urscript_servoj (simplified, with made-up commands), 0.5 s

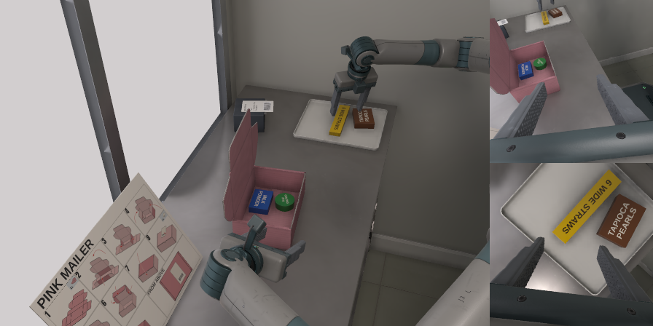R joints 28 64 -29 110 51 -96 84, 539 -535 121, 18 -24 -95, -82 -58 -1, 85. L joints 64 65 -74 100 138 -64 -81, 530 231 246, -12 -86 -49, -99 14 0, 80. Torso joints 781. Base. Camera 304 963 1051, 30 -73 -61, -93 -35 -4
right: servoj([0.4807, 1.1250, -0.5127, 1.9262, 0.8966, -1.6776, 1.4601])
right: rq_move(86)
left: servoj([1.1190, 1.1357, -1.2850, 1.7499, 2.4064, -1.1240, -1.4202])
left: rq_move(95)
set_torso([0.781])
set_base([0.000, 0.000, 0.0000])

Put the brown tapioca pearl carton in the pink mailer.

right: servoj([0.2642, 1.2657, -0.4130, 1.7364, 0.9445, -1.4831, 1.5724])
left: servoj([1.1197, 1.1340, -1.2854, 1.7474, 2.4057, -1.1250, -1.4199])
set_base([0.000, 0.000, 0.0003])
